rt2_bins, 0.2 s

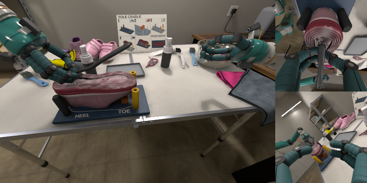R 501 -247 183, 38 93 4, 72 -27 -64, 37, tips 0 -28 130, 12 26 131, -12 26 131. L 463 148 134, -4 -58 -81, 100 -3 -3, 10, tips 0 14 145, 12 -13 146, -12 -13 146. Base. Head -6 41. Camera 188 -9 294, 75 -8 -66, -10 -99 0

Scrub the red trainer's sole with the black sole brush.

0 128 128 128 128 128 128 180 128 128 128 128 128 128 128 128 128 130 137 128 128 128 128 255 128 128 128 128 128 128 128 128 128 128 128 128 128 128
